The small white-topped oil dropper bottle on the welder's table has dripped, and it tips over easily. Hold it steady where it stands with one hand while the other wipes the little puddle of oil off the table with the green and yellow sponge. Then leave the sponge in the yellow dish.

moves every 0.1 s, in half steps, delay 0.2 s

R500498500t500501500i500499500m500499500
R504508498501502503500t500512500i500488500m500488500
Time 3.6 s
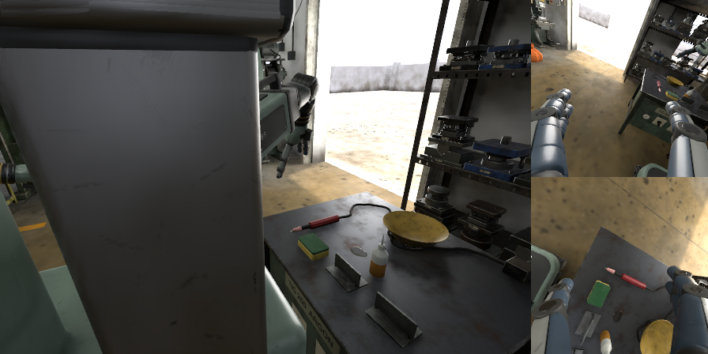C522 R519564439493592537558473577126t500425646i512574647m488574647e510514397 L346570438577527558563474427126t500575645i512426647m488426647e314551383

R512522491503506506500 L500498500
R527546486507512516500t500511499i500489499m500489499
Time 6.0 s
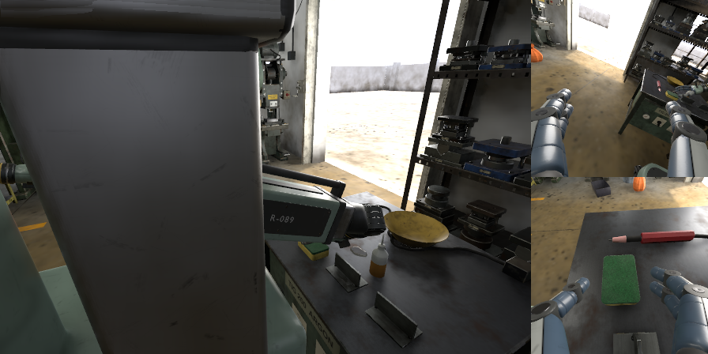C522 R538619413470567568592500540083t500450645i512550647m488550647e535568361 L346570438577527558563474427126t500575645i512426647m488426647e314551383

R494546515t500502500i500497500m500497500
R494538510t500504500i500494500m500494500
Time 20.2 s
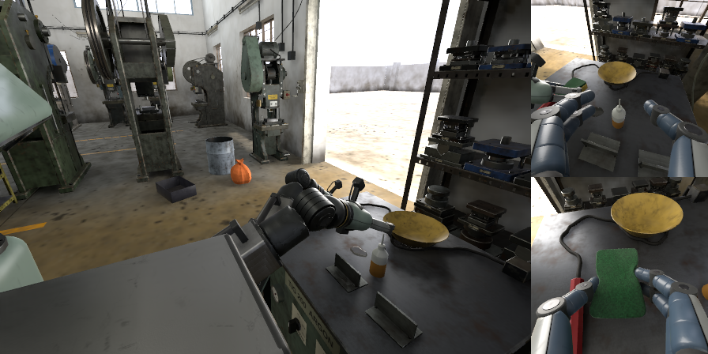C522 R566615438571567521527500404047t500466645i512529646m488531647e510584406 L563583382571544555561500421068t500543646i512458647m488458647e498567340

L497522501
Re502504504 L497528501e499532502
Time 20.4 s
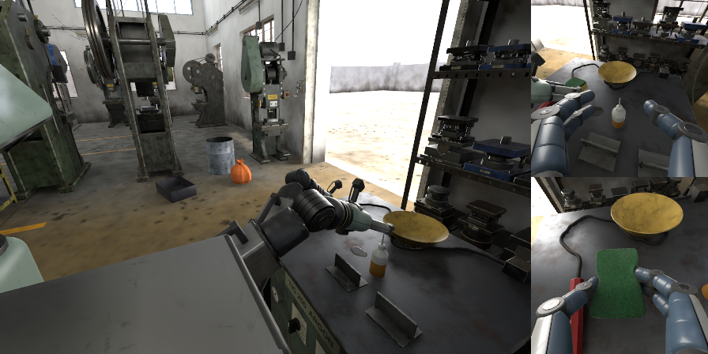C522 R566615438571567520527500404047t500466645i512529646m488531647e510584406 L563584382571544555561500421068t500543646i512458647m488458647e498568340

R499494502e502502504 L497534501e497536501
Re503506506 L497542501e500544500
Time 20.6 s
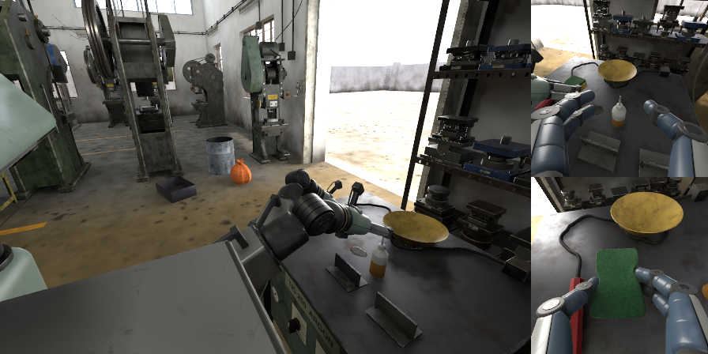C522 R566615438571567520527500404047t500466645i512529646m488531647e510585406 L563586382571544555561500421068t500543646i512458647m488458647e498570340

R498496499e501504503 L498530499e499532502
Re502502501 L498518499e500520500
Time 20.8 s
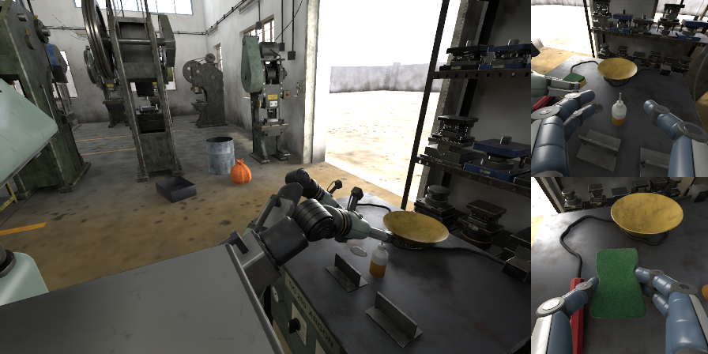C522 R566615438571567521527500404047t500466645i512529646m488531647e510585406 L563590382571544555561500421068t500543646i512458647m488458647e498573340

Re501504503 L498510499e499514502
Re501504503 L497512501e499516502
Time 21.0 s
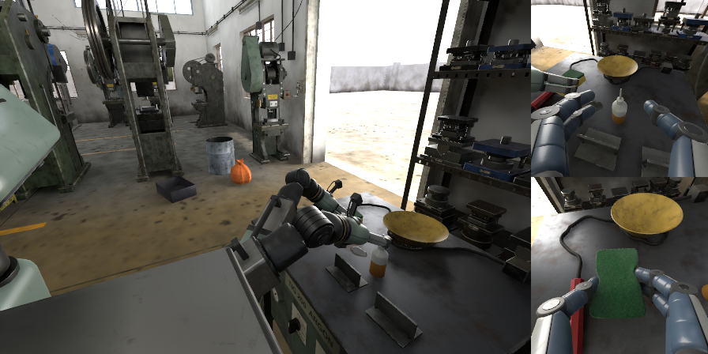C522 R566615438571567520527500404047t500466645i512529646m488531647e510585407 L563593382571544555561500421068t500543646i512458647m488458647e498576340

L497514501
hold
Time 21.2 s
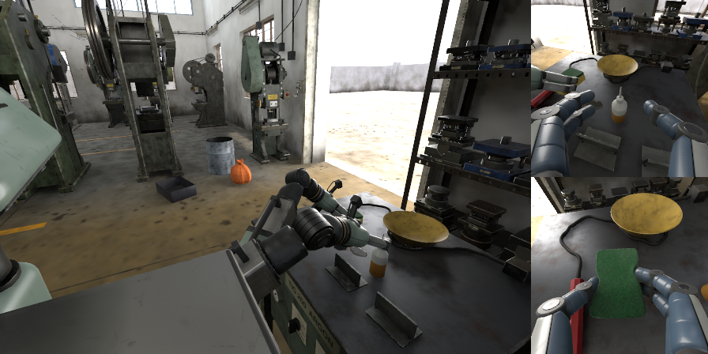C522 R566615438571567520527500404047t500466645i512529646m488531647e510585407 L563594382571544555561500421068t500543646i512458647m488458647e498577340

hold
Re501504503 Le499504502
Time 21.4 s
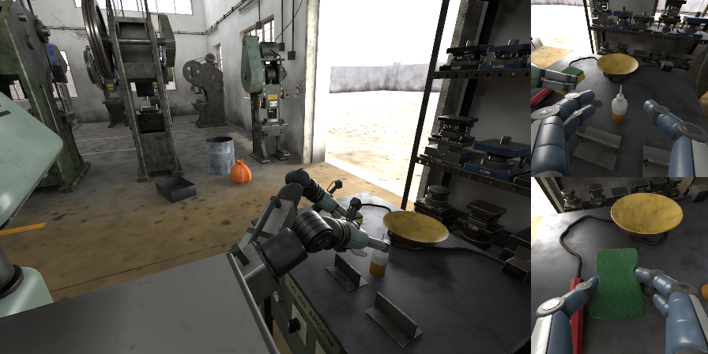C522 R566615438571567520527500404047t500466645i512529646m488531647e510586407 L563595382571544555561500421068t500543646i512458647m488458647e498579340

Re500506504 L498512499e499518502
R497498501e502508504 L498530499e499534502
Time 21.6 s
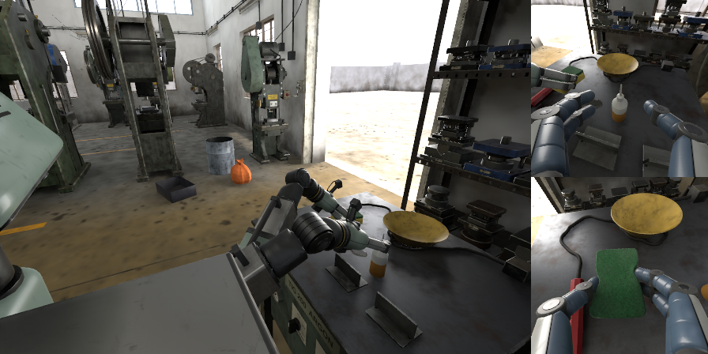C522 R566615438571567521527500404047t500466645i512529646m488531647e511585407 L563596382571544555561500421068t500543646i512458647m488458647e498579340

Re501506505 L498540499e499544502
Re502506504 L497536501e499538502
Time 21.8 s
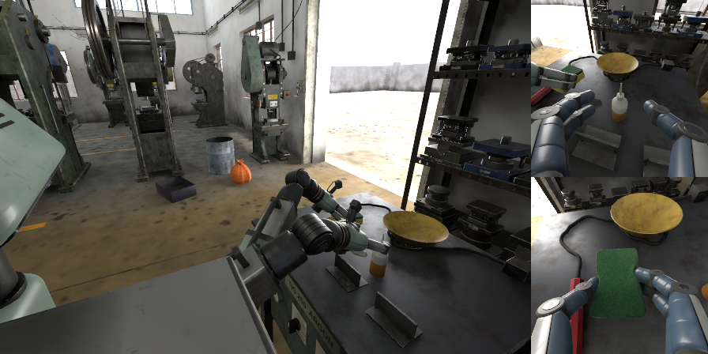C522 R566615438571567520527500404047t500466645i512529646m488531647e511586407 L563597382571544555561500421068t500543646i512458647m488458647e498580340

Re502504504 L497530501e499534502
Re502506504 L497524501e499528502
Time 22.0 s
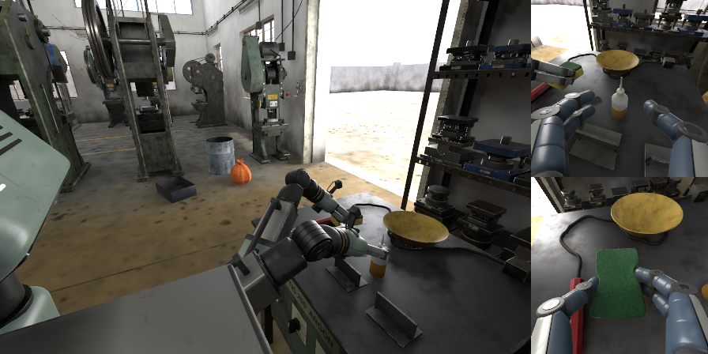C522 R566615438571567521527500404047t500466645i512529646m488531647e511587407 L563601382571544555561500421068t500543646i512458647m488458647e498584340

Re502506504 L497524501e499528502
Re502506504 L498524499e499528502
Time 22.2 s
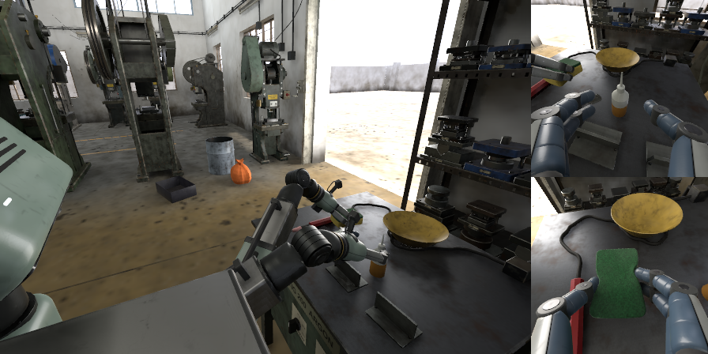C522 R566615438571567520527500404047t500466645i512529646m488531647e511587407 L563604382571544555561500421068t500543646i512458647m488458647e498587340

R498498499e502506504 L498524499e499528502
Re501506505 L498520499e502526501
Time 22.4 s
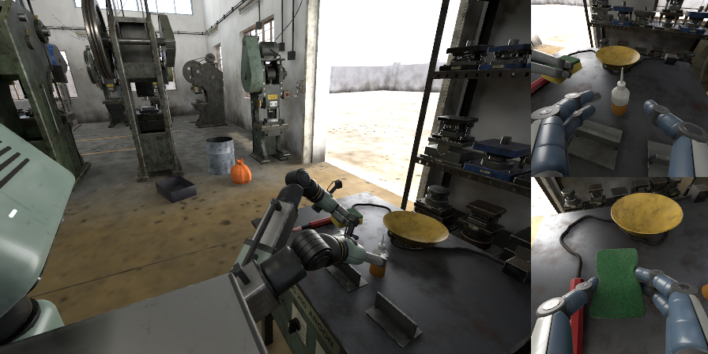C522 R566615438571567521527500404047t500466645i512529646m488531647e511587408 L563606382571544555561500421068t500543646i512458647m488458647e498589340

Re501504503 Le499516502
R497500501e501506503 L497510501e499514502
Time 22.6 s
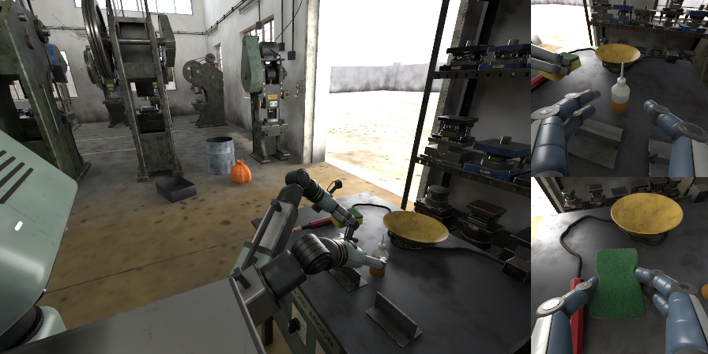C522 R566615438571567520527500404047t500466645i512529646m488531647e511587408 L563608382571544555561500421068t500543646i512458647m488458647e498592340

Re501506505 L497510501
hold
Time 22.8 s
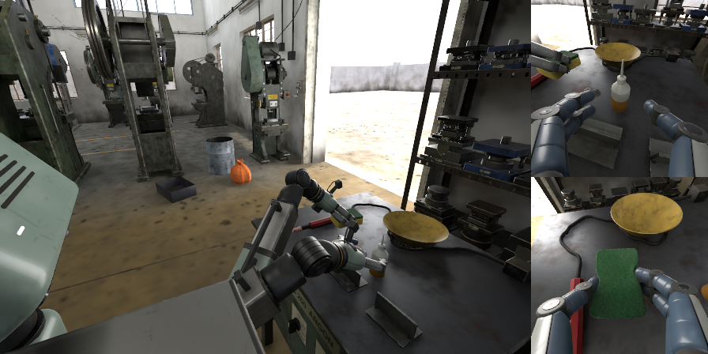C522 R566615438571567520527500404047t500466645i512529646m488531647e511588408 L563610382571543555561500421068t500543646i512458647m488458647e498593340

hold
Re502502501 Le499504502
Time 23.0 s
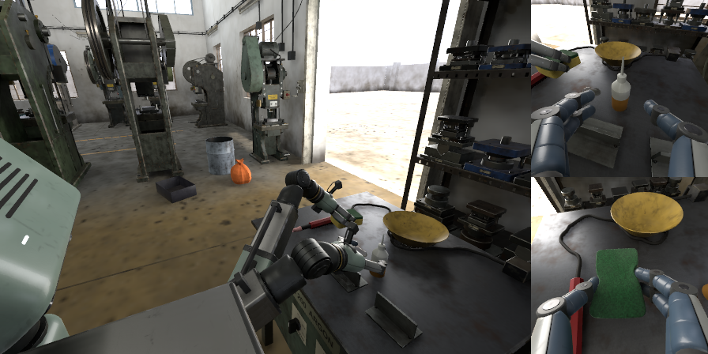C522 R566616438571567520527500404047t500466645i512529646m488531647e511588408 L563611382571544555561500421068t500543646i512458647m488458647e498594340

hold
hold
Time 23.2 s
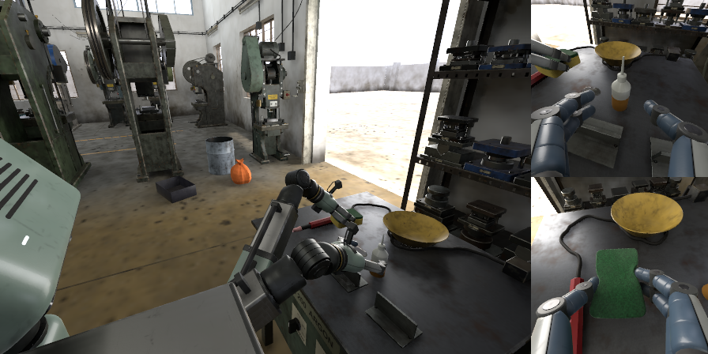C522 R566615438571567520527500404047t500466645i512529646m488531647e511588408 L563611382571544555561500421068t500543646i512458647m488458647e498595340

hold
R499498497498506499500 Lt500497500i500503500m500503500
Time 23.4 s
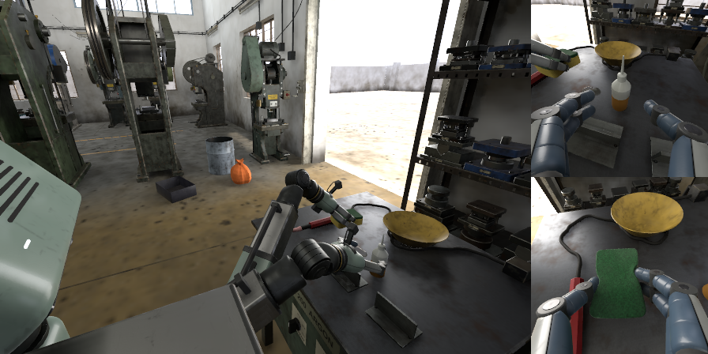C522 R566616438571567521527500404047t500466645i512529646m488531647e511588408 L563611382571544555561500421068t500543646i512458647m488458647e498595340

R502500492498512499500
R505502487500522500500
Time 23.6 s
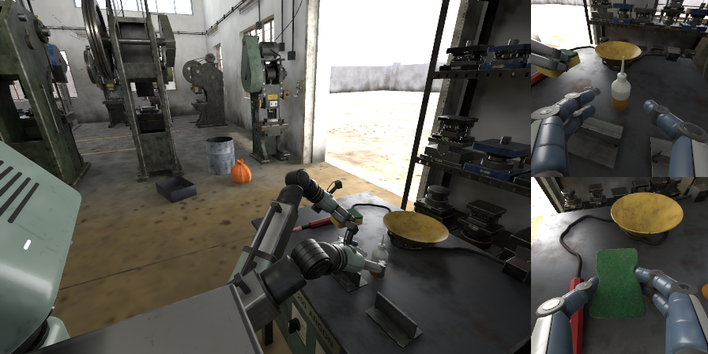C522 R566615438571567520527500404047t500466645i512529646m488531647e511588408 L563611382571544555561500421068t500543646i512458647m488458647e498595340

R507504481500532500500 L500498500t500497500i500503500m500503500
R509504477500538500500 L509504508t500499500i500501500m500501500
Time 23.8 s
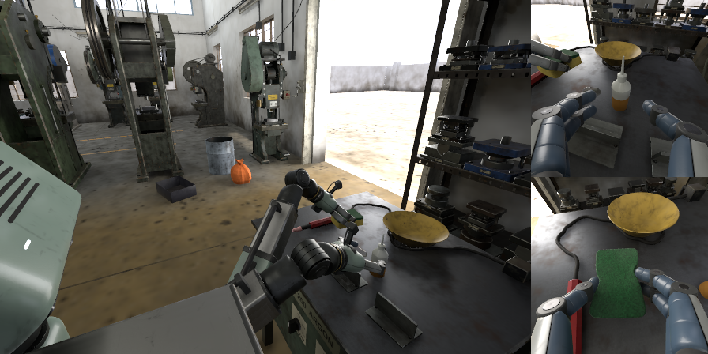C522 R566616437572567517523500403047t500466645i512529646m488531647e511588409 L563611382571544555561500421064t500541646i512460647m488460647e498595340

R510506476498540499500 L520510517
R511506474498542499500 L533518526499500502500i500499500m500499500
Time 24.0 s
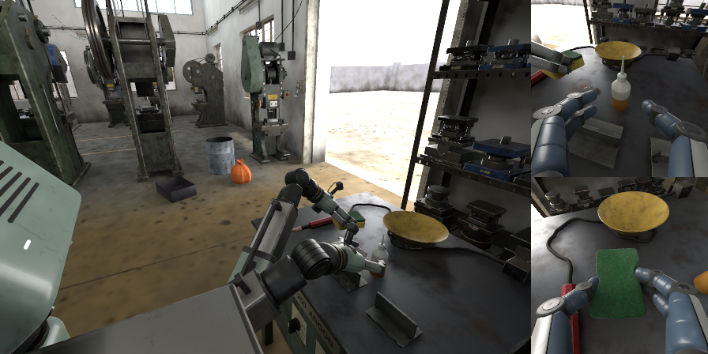C522 R567616435574567510513500401047t500466645i512529646m488531647e511589411 L563611382571544555561500421061t500540646i512461647m488461647e498595340

R511506474500542500500 L542524531
R511506474500542500500 L547528534497500501500
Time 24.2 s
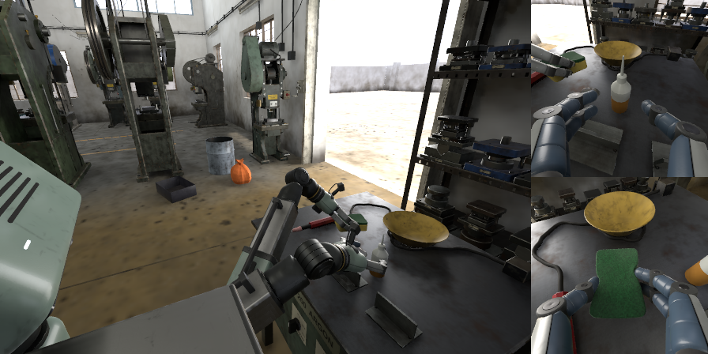C522 R568617433574567500501500400047t500466645i512529646m488531647e512589413 L565612383571544555561500421061t500540646i512462647m488462647e499595341

R511506474500542500500 L547528534497500501500
R511506474498542499500 L540522530
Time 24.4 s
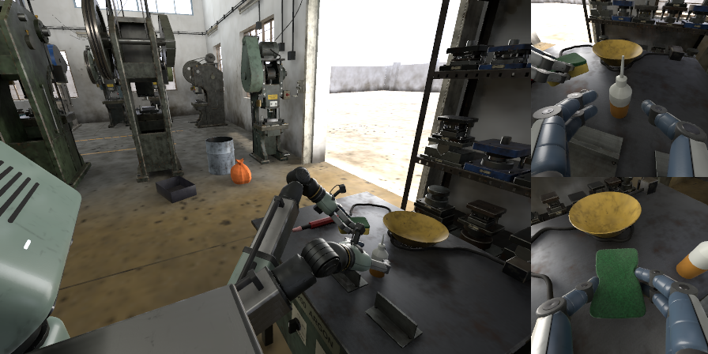C522 R569618431574567493491500400047t500466645i512529646m488531647e513589416 L568614385571544555561500421061t500540646i512461647m488461647e503597343

R511506474498540499500 L533518524t500495500i500505500m500505500
R512504475500540500500 L520510514
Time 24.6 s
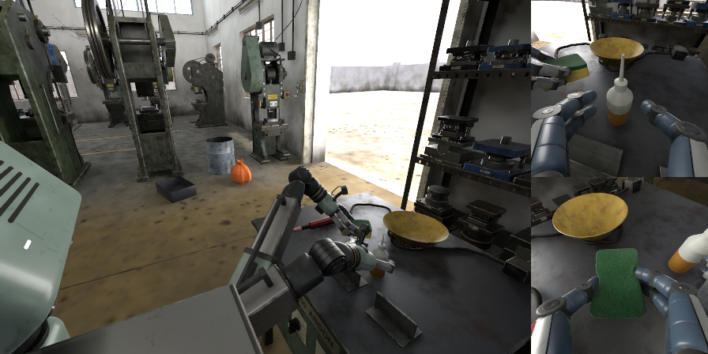C522 R570619428572567482475500403047t500466645i512529646m488531647e515590419 L573617389571545554561500421062t500540646i512461647m488461647e508598346

R512504475500538500500 L509504508t500495500i500505500m500505500
R509504480500532500500 Lt500495500i500505500m500505500
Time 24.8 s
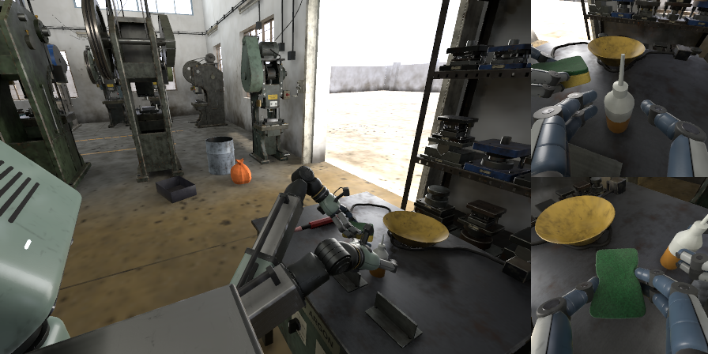C522 R571619425569567473464500407047t500466645i512529646m488531647e517590422 L576619391571545554561500421058t500538646i512463647m488463647e511600348

R505504487498524499500 Lt500495500i500505500m500505500
R502500492 Lt500495500i500505500m500505500
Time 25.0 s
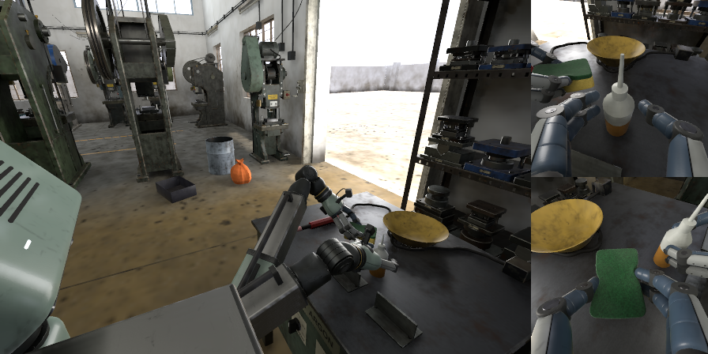C522 R572620423566567465453500412047t500466645i512529646m488531647e520590425 L577620392571545554561500421052t500535646i512466647m488466647e512600349

Lt500494500i500505500m500505500
Lt500494500i500505500m500505500
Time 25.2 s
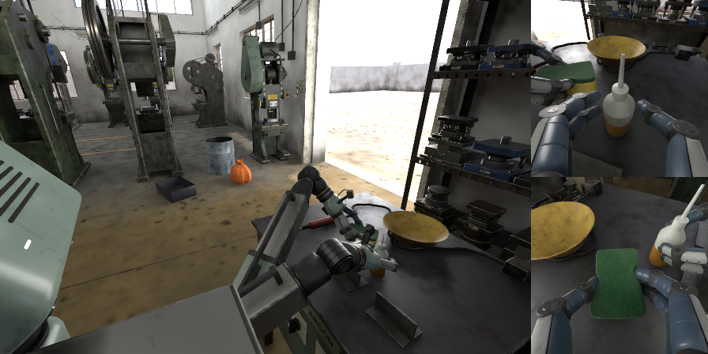C522 R573620422564567461448500415047t500466645i512529646m488531647e522591426 L577620392571545554561500421048t500533646i512468647m488468647e512600349

Lt500494500i500505500m500505500
Lt500499500i500505500m500501500
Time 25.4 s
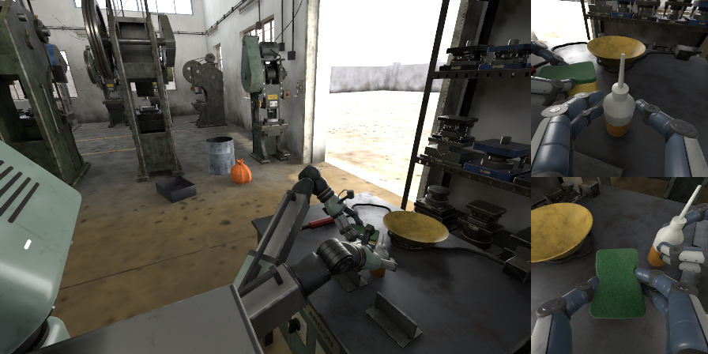C522 R573620421563566460446500416047t500466645i512529646m488531647e523591427 L577620392571545554561500421040t500529646i512471647m488471647e512600349

Lt500497499i500501499m500502499
Lt500493498i500503499m500505499
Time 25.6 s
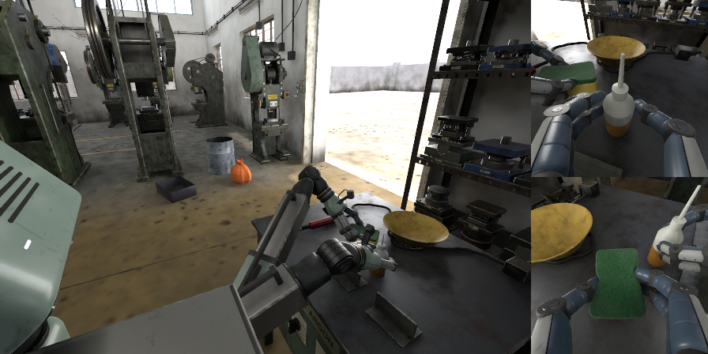C522 R573620421563566459446500416047t500466645i512529646m488531647e523591427 L577620392571545554561500421038t500527646i512473647m488472647e512600349

Lt500490497i500505498m500507498
Lt500489497i500507498m500508498
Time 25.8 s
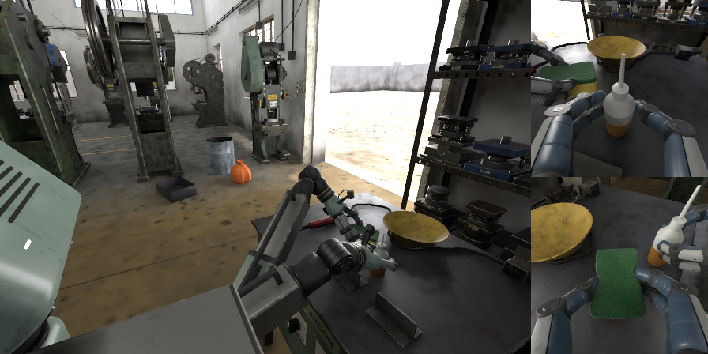C522 R573620421563566459446499416047t500466645i512529646m488531647e523591427 L577620392571545554561500421038t500528646i512473647m488472647e512600349

Lt500490497
L500498500
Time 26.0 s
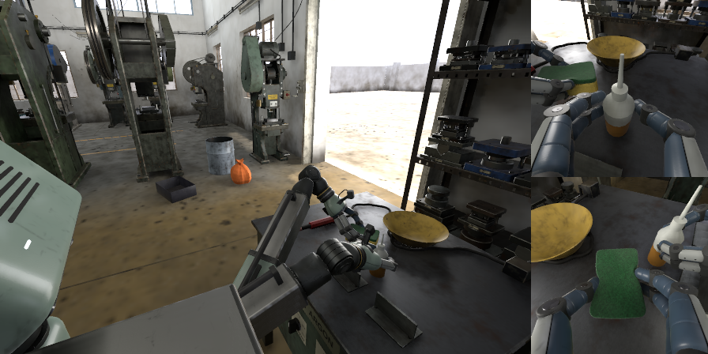C522 R573620421563566460446499416047t500466645i512529646m488531647e523591427 L577620392571545554561500421037t500527646i512473647m488472647e512600349

hold
hold
